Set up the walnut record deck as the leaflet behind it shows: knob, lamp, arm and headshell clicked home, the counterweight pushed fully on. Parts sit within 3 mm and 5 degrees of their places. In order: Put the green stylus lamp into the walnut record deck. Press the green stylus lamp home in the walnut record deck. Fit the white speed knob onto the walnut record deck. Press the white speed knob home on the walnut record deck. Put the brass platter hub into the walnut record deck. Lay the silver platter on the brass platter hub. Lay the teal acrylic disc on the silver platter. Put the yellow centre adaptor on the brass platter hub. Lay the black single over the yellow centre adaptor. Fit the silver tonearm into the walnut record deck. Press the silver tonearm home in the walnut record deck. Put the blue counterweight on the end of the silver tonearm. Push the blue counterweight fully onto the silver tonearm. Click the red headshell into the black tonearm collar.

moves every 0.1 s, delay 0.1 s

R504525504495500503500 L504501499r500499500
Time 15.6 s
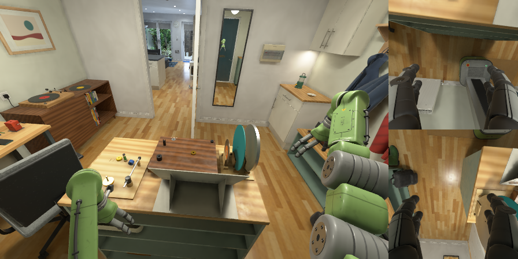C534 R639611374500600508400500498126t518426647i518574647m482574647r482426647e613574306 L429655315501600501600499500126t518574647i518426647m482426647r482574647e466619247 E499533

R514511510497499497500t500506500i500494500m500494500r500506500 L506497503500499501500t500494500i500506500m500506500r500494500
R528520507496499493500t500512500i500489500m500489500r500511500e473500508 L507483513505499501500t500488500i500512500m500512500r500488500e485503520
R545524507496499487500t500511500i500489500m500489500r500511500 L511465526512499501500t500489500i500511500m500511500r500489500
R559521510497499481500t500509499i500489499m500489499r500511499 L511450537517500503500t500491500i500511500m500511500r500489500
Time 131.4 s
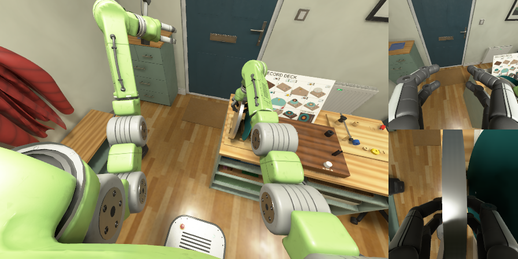C554 R564643390505599516596500473008t518488644i518513645m482513645r482488645e556587302 L473565415542546579588500453052t518534646i518466647m482465647r482535647e451592311 E515554

R500446498e500474507
R497438497502497498500
R493438497501493496500
R487437499501488493500
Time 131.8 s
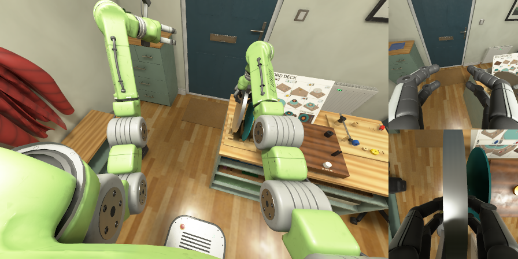C554 R563623390507598516597497478008t518488644i518513645m482513645r482488645e555577303 L473566415541545579588500453052t518534646i518466647m482465647r482535647e451593311 E515554

R481438499500483491500
R479437499500480490500
R479436499501479489500
R482437498502479488500
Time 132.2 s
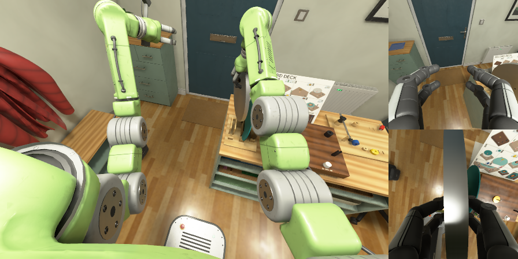C554 R555600391516597518598483506008t518488644i518513645m482513645r482488645e548562305 L473566415542546579588500453052t518534646i518466647m482465647r482535647e452592311 E515554

R488439497503479487500e485477503
R499443498504479486500e490488503
R511451499506479485500
R526464500508480484500
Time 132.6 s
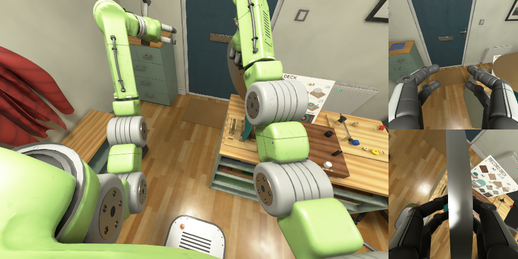C554 R554577393527591530586463534008t518489644i518513645m482513645r482488644e545556305 L473565415542545579588500453052t518534646i518466647m482465647r482535647e452592311 E515554

R537479500509481484500i500445444r500553448
R547497500509483487500
R552511498510485489500
R553520495510486490500
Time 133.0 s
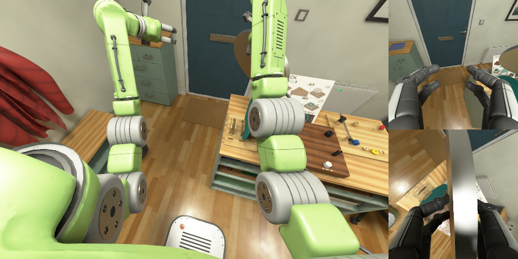C554 R573576395533581549567443548008t518489644i518513645m482513645r482489644e552574303 L473565415542545579588500453052t518534646i518466647m482465647r482535647e452592311 E515554

R551522493510487491500t500540468i500445443m500445445r500553449
R548524489511489492500
R545528485512490492500t500540469i500445442m500445444r500552451
R542530481513491492500
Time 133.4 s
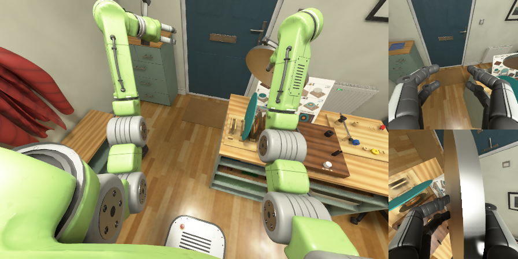C554 R594589392532570565551430550008t518489643i518514646m482513646r482489644e564596294 L473565415542546579588500453052t518534646i518466647m482465647r482535647e451592311 E515554

R541531480514492492500
R541532480514492493500
R541532481513492493500
R540533480513492493500
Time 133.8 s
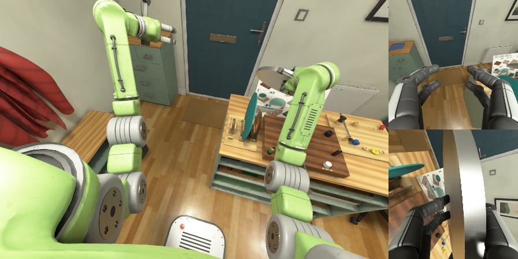C554 R612605386528555579538418543008t518489644i518514646m482513646r482489644e572617278 L473565415542545579588500453052t518534646i518466647m482465647r482535647e451592312 E515554

R537534478514492492500
R532536475515492492500
R528537472515491493500
R525540470515491493500
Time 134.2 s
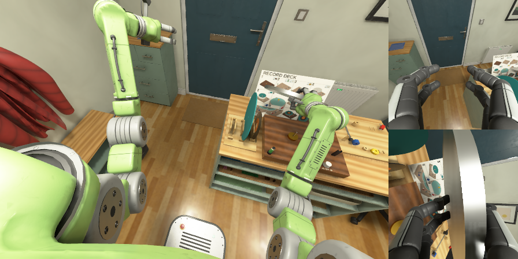C554 R627623377522538590524409533008t518489644i518513646m482513646r482489644e574631261 L473565415542546579588500453052t518534646i518466647m482465647r482535647e451592312 E515554

R523540469515492492500
R522541469515492492500i500445441m500445443r500552452
R522541470515492493500
R523541470515492493500
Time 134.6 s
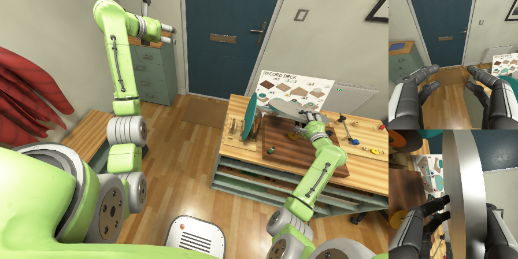C554 R637642365512519597512402518008t518489644i518513646m482513646r482489644e574639250 L473565416542545579588500453052t518534646i518466647m482465647r482535647e451592312 E515554

R523540471514492492500
R519535474513493493500
R515527478512495495500
R509516485509497496500
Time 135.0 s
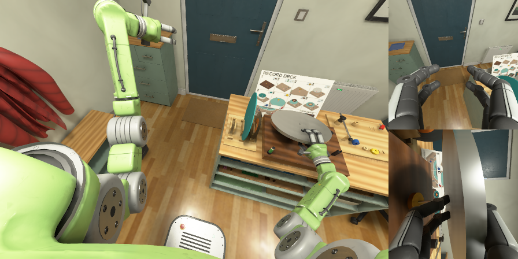C554 R646660354503504600502400504008t518489643i518513646m482513646r482489644e581639249 L473565416541546579588500453052t518534646i518466647m482465647r482535647e450592312 E515554

R503507492506498498500
R498502496505499499500t500540470i500445440r500553453
R497502497
R497500498
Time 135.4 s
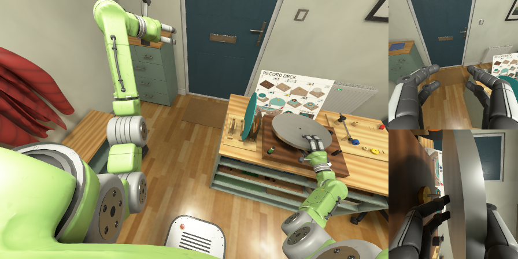C554 R647664352501500600500400500008t518489643i518513646m482513646r482489644e585637250 L473565416541545579588500453052t518534646i518466647m482465647r482535647e451592312 E515554

hold
hold
hold
hold
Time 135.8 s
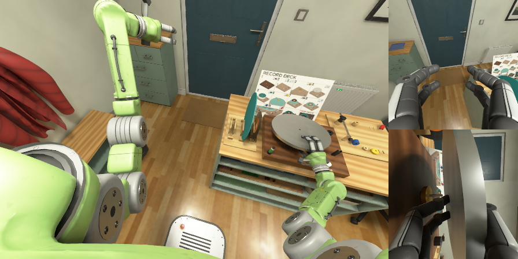C554 R647665352501500600500400500008t518489643i518513646m482513646r482489644e585637250 L473565416541546579588500453052t518534646i518466647m482465647r482535647e451592312 E515554

hold
Ri500445439m500445442r500552454
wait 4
R496493499
R495491499
hold
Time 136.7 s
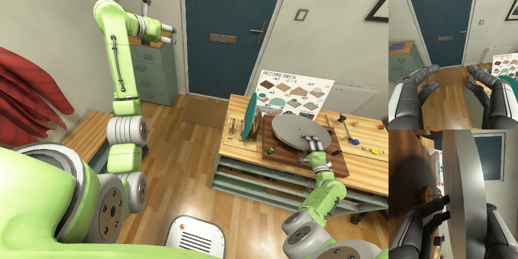C554 R647664352501501600500400501008t518489643i518513646m482513646r482489644e585637250 L473565416541546579588500453052t518534646i518466647m482465647r482535647e451592312 E515554

hold
R497495498t500539471i500445438r500552456
R497495498504500499500
hold
R497499500506499500500
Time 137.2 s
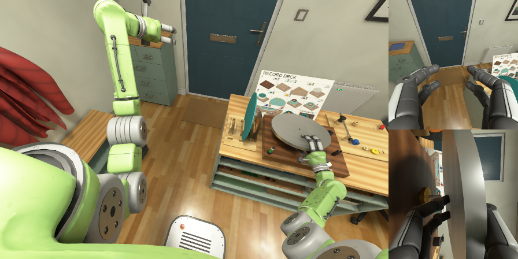C554 R647664352501500600500400500008t518489643i518513646m482513646r482489644e585637249 L473565416541546579588500453052t518534646i518466647m482465647r482535647e451592312 E515554

R498504500509499500500
R499505500509500500500
R499502499
R498500498
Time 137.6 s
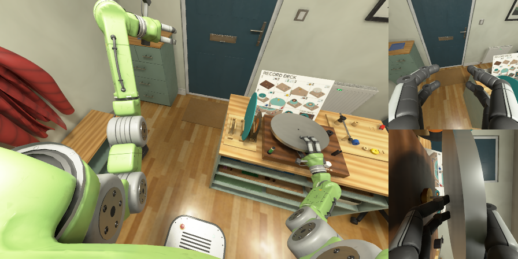C554 R647667353501493600500400493008t518489643i518513646m482513646r482489644e590634253 L473565416541546579588500453052t518534646i518466647m482465647r482535647e451592312 E515554

R496500497
R496499498502500500500
R497500498501500500500
R497503498499500500500i500446437m500445441r500552457
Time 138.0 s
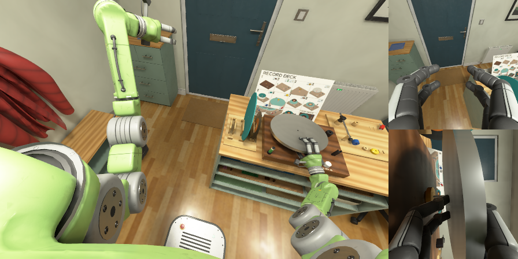C554 R647670353501494600500400494008t518489643i518513646m482513646r482489644e591633254 L473565416541545579588500453052t518534646i518466647m482465647r482535647e451592312 E515554

R497504499497500500500
R497501499
R496500498500500500500
hold
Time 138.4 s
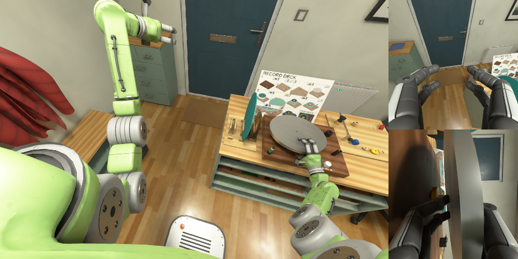C554 R648672353501498600500400498008t518489643i518513645m482513645r482489644e591633254 L473565416541545579588500453052t518534646i518466647m482465647r482535647e451592312 E515554

hold
hold
R498500499499500500500t500528484i500455464m500456467r500539477
Rt500507497i500487494m500487495r500511496
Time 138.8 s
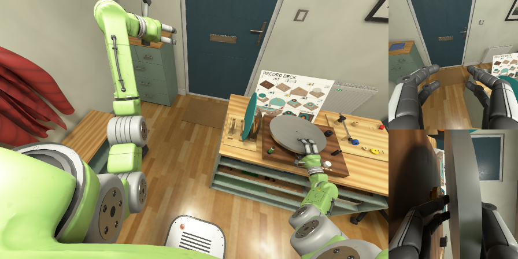C554 R647672353501498600500400498008t518489644i518513645m482513645r482489644e591634254 L473565416541545579588500453052t518534646i518466647m482465647r482535647e451592313 E515554

Rt500499500i500501500m500501500r500501500
Rt500499499i500502500m500501500r500500499
Rt500500499i500502500m500501499r500500499
Rt500500499i500502500m500502499r500500499
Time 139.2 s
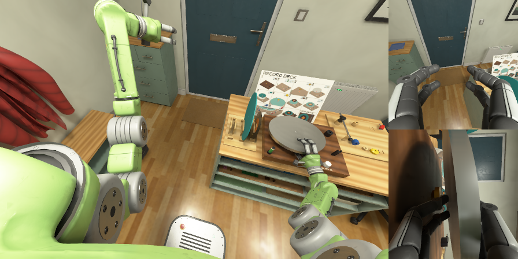C554 R647673353501499600500400499014t518485645i518515646m482515646r482485645e591634254 L473565416541545579588500453052t518534646i518466647m482465647r482535647e451592312 E515554

Rt500500499i500502500
Rm500502500
R498499497498500500500t500502499
R498499491493500500500r500503499
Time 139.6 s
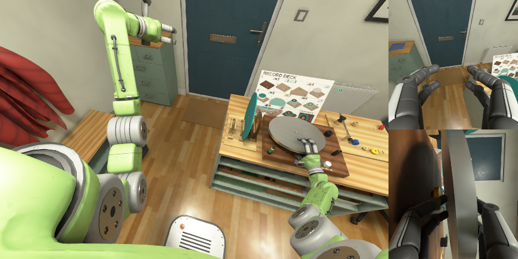C554 R647673353501499600500400499018t518483644i518517646m482517645r482483645e590634253 L473565416541545579588500453052t518534646i518466647m482465647r482535647e451592313 E515554

R498499485489500500500
R498499483488500500500t500503499r500504499
R498499483487500500500r500505498
R499500484487500500500t500504498
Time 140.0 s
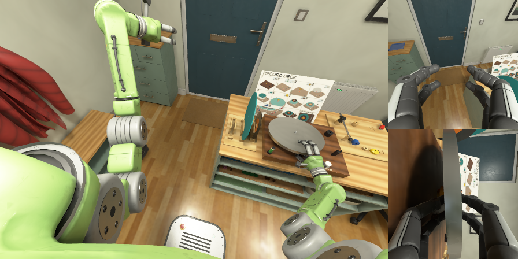C554 R647674348501516599500401516018t518483644i518517646m482517645r482483645e583639247 L473565416541545579588500453052t518534646i518466647m482465647r482535647e451592313 E515554

R500501484488500500500r500505498
R499501484489500500500r500505498
R499500484490500500500t500503499
R499502484492500500500
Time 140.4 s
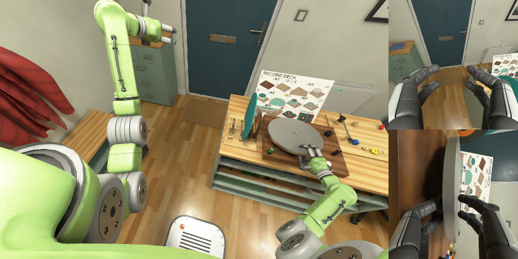C554 R647675341501533594500406533016t518485643i518517646m482517645r482485644e579641244 L473565416541545579588500453052t518534646i518466647m482465647r482535647e451592313 E515554

R499502484493500500500
R499501484495500500500
R499501483r500503499
R499500483499500500500
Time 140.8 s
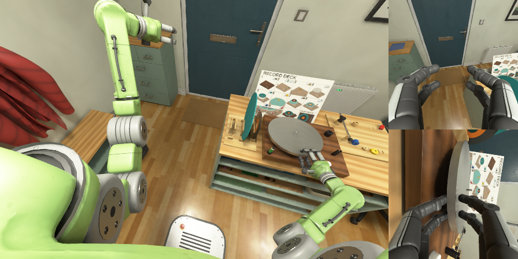C554 R647677335501541591500409541017t518485643i518518646m482518646r482486644e577641242 L473565416541545579588500453052t518534646i518466647m482465647r482535647e451592313 E515554

R499501485
R499500492t500499501i500501500m500501500r500501500
Rt500496502i500502500m500502500r500494502
Rt500494503i500503501m500503501r500493503
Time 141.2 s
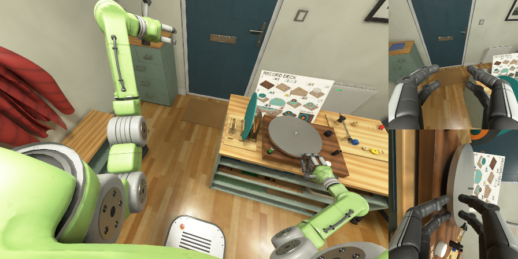C554 R647677330502542591500409542016t518486643i518518646m482518646r482487644e576642240 L473565416542545579588500453052t518534646i518466647m482465647r482535647e452592313 E515554

Rr500493502
Rt500496502
Ri500501500
Rm500501500
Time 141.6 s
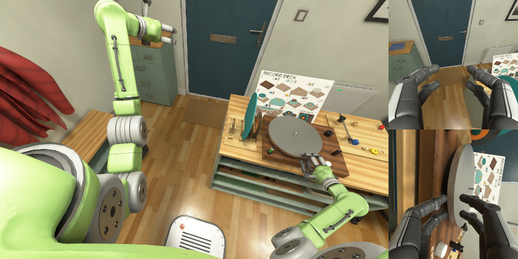C554 R647677330501542591500409542025t518480647i518520647m482520647r482480646e576642240 L473565416542545579588500453052t518534646i518466647m482465647r482535647e451592313 E515554

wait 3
R500500500
R501501500
R501501499
R501500499
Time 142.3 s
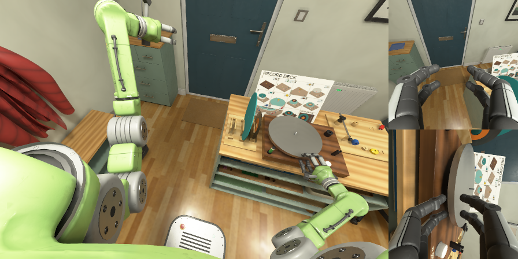C554 R647678330501542591500409542025t518479647i518521647m482521647r482480646e577642240 L473565416542545579588500453052t518534646i518466647m482465647r482535647e451592313 E515554

hold
hold
R499486495
R496473493499501501500t500501500i500499500m500499500
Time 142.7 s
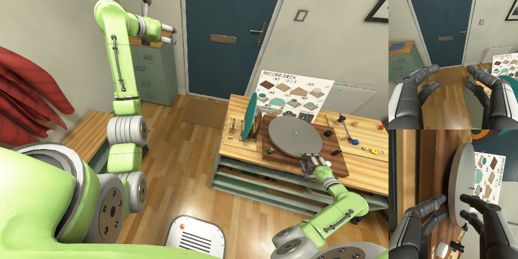C554 R647678330501542591500409542025t518479647i518521647m482521647r482479646e577642240 L473565416541545579588500453052t518534646i518466647m482465647r482535647e451592313 E515554

R485466504496508506500
R472464519493516511500
R462461529490522515500
R457460535489525518500
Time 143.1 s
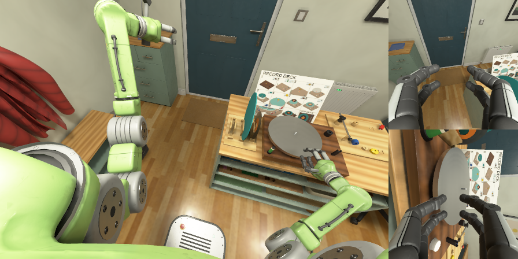C554 R637661336513552584522416549024t518480647i518520646m482520647r482479646e567642240 L473565416541545579588500453052t518534646i518466647m482465647r482535647e451592313 E515554

R457460537488528519500r500501500e496493521
R459461537488529520500e505487536
R460460537488530521500e509479552
R460461537487530521500
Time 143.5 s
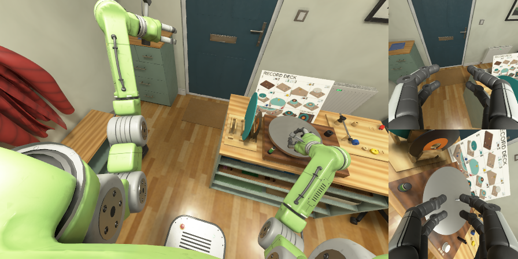C554 R620645352526572564564437544024t518480647i518520646m482520647r482480646e568637254 L473565416541545579588500453052t518534646i518466647m482465647r482535647e452592313 E515554

R460462536487530521500
R459461537487530521500
R458463537487529520500
R458464537487529520500
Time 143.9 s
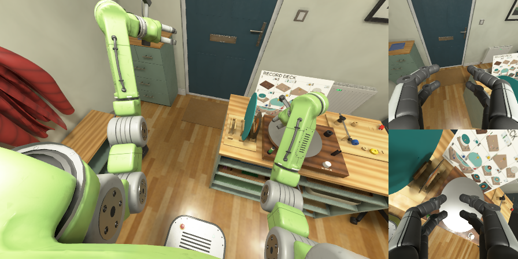C554 R604632366525588541590464522024t518480647i518520646m482520647r482480646e568616282 L473566416541545579589500454052t518534646i518466647m482465647r482535647e452592312 E515554

R459467536488528519500
R461471535488527519500
R466478530490524517500
R472486524492519514500
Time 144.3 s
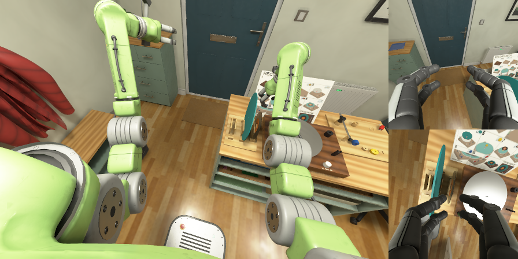C554 R586619381511598515599491487024t518480647i518520646m482520647r482480646e566582302 L473566416541545579589500454052t518534646i518466647m482465647r482535647e452592312 E515554

R484494513495512509500
R495498503
hold
hold
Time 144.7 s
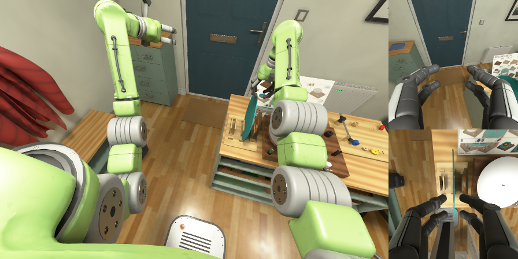C554 R580616386503600507596499474024t518480647i518520646m482520647r482480646e566572307 L473566415542545579588500453052t518534646i518466647m482465647r482535647e452592312 E515554

hold
hold
hold
hold
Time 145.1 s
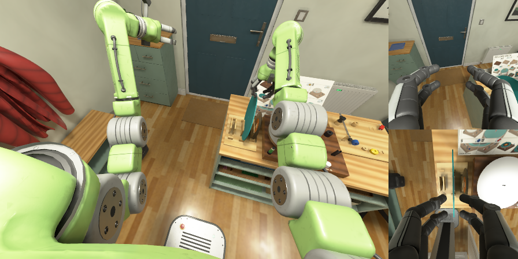C554 R580616387503600508596500474024t518480647i518520646m482520647r482480646e566572307 L473566416542545579588500453052t518534646i518466647m482465647r482535647e452592312 E515554

hold
R501499496
hold
hold
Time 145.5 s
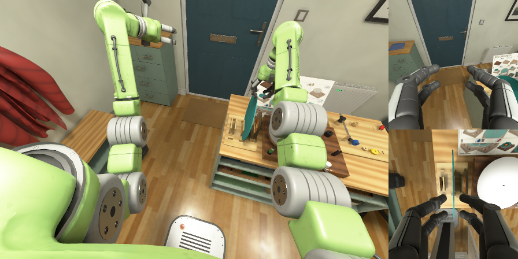C554 R580616386503600508596500474024t518480647i518520646m482520647r482480646e566573307 L473566416542545579588500453052t518534646i518466647m482465647r482535647e452592312 E515554

hold
hold
R501512498
R502524499501501500500
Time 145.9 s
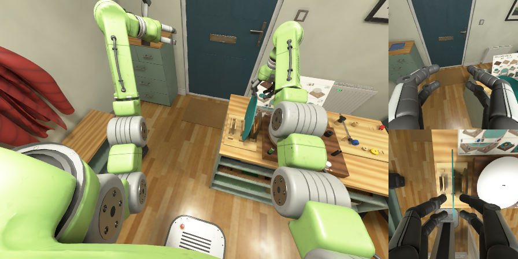C554 R580618386502600508596500474024t518480647i518520646m482520647r482480646e566574307 L473566416542545579588500453052t518534646i518466647m482465647r482535647e452592312 E515554

R502526499e501520501 Le501500501
R501520499
R501517499
R501514499
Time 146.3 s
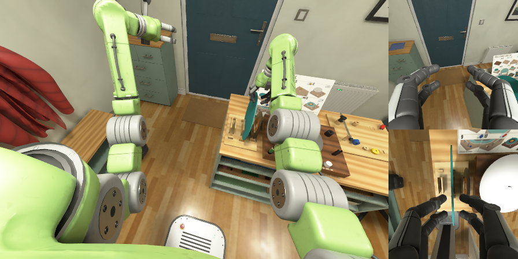C554 R581627387503600509596500473024t518480647i518520646m482520647r482480646e566580306 L473564416542545579588500453052t518534646i518466647m482465647r482535647e452591312 E515554

R500509498
hold
hold
Rt500503500i500497500m500497500r500502500
Rt500505500i500495500m500495500r500504500
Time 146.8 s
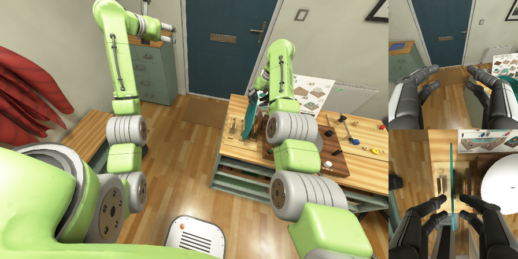C554 R581629387503600509596500473023t518480647i518520646m482520647r482480646e566581306 L473564416542545579588500453052t518534646i518466647m482465647r482535647e452591312 E515554

Rt500505500r500504500
Rt500505500i500495500m500495500r500504500
Rt500505500i500495500m500495500r500504500
Rt500505500i500495500m500495500r500504500
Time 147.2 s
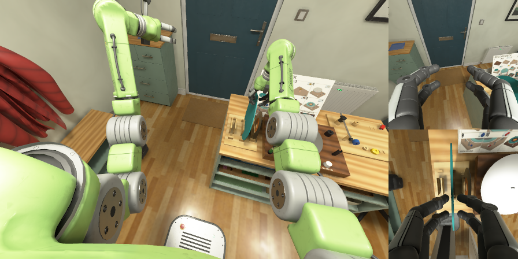C554 R581629387503600509596500473012t518487647i518514647m482515647r482485646e566581306 L473565416542545579588500453052t518534646i518466647m482465647r482535647e452591312 E515554

Rt500505500i500495500m500495500r500504500
Rt500505500i500495500m500495500r500504500
Rt500505500i500495500m500495500r500504500
Rt500500499i500499500m500495500r500504500
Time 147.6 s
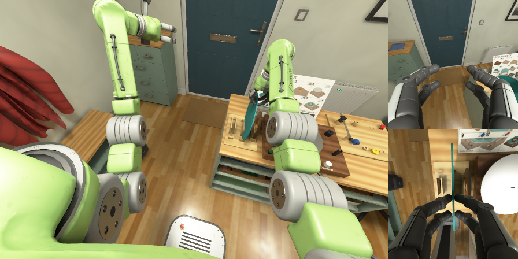C554 R581629387503600509596500473002t518492647i518509647m482509647r482489646e566581306 L473565416542545579588500453052t518534646i518466647m482465647r482535647e452591312 E515554

Rt500500499m500500499r500504500
Rt500503499i500498499m500498499r500501500
Rt500522489i500472484m500473484r500525485
Rt500537474i500452460m500452460r500545462
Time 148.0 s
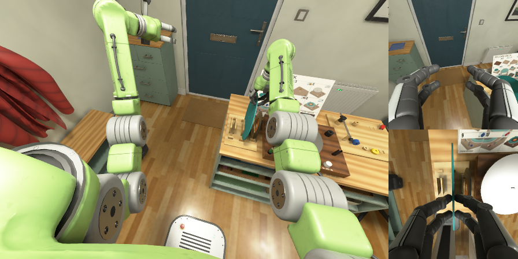C554 R581629387503600509596500473000t518494647i518508646m482507646r482493646e566581306 L473565416542545579588500453052t518534646i518466647m482465647r482535647e452591312 E515554

Rt500544459i500445437m500445437r500553440
Rt500543460i500446438m500446438r500552442
Rt500543461i500446439m500446439r500551443
Rt500542462i500446440m500446440r500551444
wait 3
R500497497
R500496497
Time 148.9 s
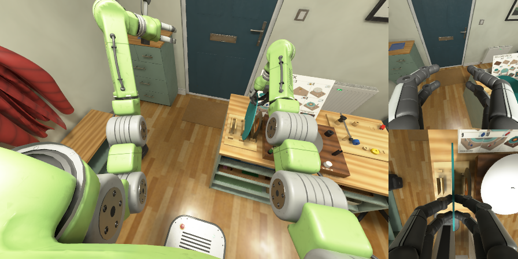C554 R581630387503600509596500473000t518495645i518507646m482506645r482494645e566581306 L473565415542545579588500453052t518534646i518466647m482465647r482535647e452591312 E515554

hold
hold
hold
R500484497
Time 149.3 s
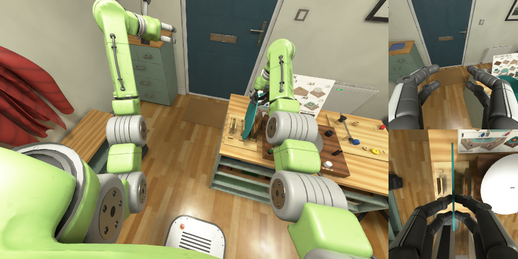C554 R581629387503600509596500473000t518495645i518507646m482506645r482494645e566581306 L473565415542545579588500453052t518534646i518466647m482465647r482535647e452591312 E515554

R500469497
R499458498
R498454498500499500500
R496451498500493497500
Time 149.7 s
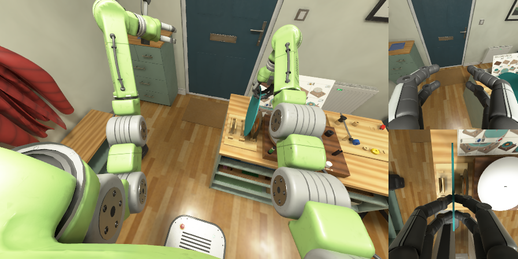C554 R581614387503600509596499474000t518495645i518507646m482506645r482494645e566570307 L473565415542545579588500453052t518534646i518466647m482465647r482535647e452591312 E515554

R492451500501486493500
R489455501502480490500
R488459502502477488500
R489462502502476487500t500542464
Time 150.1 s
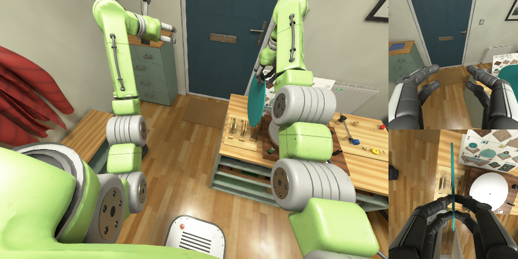C554 R577595389513598513599486500000t518495645i518507646m482506645r482494645e561560308 L473565415542545579588500453052t518534646i518466647m482465647r482535647e452591312 E515554

R492465501503476487500
R499471501504477487500
R505478501505477487500
R513484500506477488500
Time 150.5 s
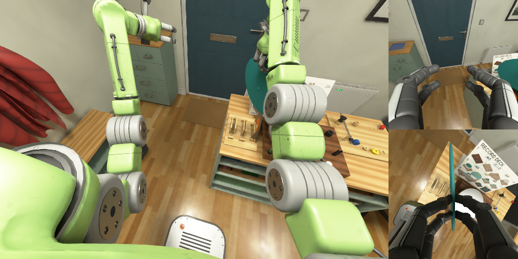C554 R576582391526593525589467533000t518495645i518507646m482506645r482494644e557562308 L473565416542545579588500453052t518534646i518466647m482465647r482535647e452591312 E515554

R519490499507477488500
R525496498509478487500
R530502496510478487500
R536509492511478488500
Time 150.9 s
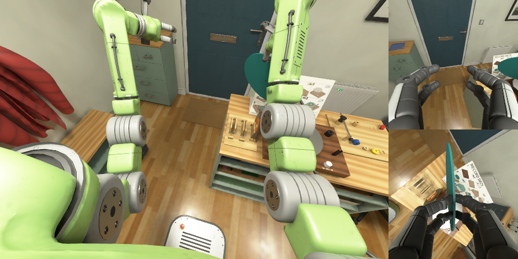C554 R586581392530584545566447554000t518495645i518507646m482507646r482494644e561578304 L473565416542545579588500453052t518534646i518466647m482465647r482535647e452591312 E515554

R542515488513478489500
R547521485514479490500
R550525482515480491500i500446439m500446439r500550446
R548529477516481492500
